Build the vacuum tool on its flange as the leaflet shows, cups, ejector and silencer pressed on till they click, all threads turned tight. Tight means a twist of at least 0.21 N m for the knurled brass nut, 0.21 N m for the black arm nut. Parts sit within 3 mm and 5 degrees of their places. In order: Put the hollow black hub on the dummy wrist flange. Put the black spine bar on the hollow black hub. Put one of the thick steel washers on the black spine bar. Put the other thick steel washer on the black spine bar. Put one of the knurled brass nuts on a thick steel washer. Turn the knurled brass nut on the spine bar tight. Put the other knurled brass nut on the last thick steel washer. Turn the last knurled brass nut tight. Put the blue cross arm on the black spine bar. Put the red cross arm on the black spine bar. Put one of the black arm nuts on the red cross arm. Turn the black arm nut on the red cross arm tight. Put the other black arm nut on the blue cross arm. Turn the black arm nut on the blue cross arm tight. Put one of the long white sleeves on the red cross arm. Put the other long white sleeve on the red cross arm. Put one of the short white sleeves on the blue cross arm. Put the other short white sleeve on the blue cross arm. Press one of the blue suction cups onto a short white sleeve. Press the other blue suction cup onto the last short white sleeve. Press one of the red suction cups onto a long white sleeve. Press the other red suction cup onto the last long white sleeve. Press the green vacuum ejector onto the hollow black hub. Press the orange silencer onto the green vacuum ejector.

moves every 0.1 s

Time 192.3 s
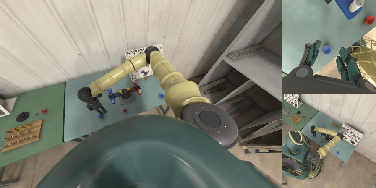C557 R420672321501600500579500439060e518597387 E467557

R486536485e482523491
R491527492e490518493
R496519496
R499511499
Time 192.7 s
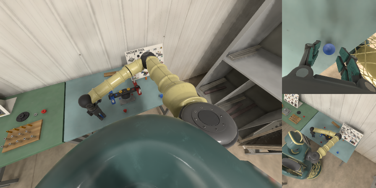C557 R415684317500600500579500439060e512605384 E467557

hold
R500500500
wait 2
R500504500
R500509500
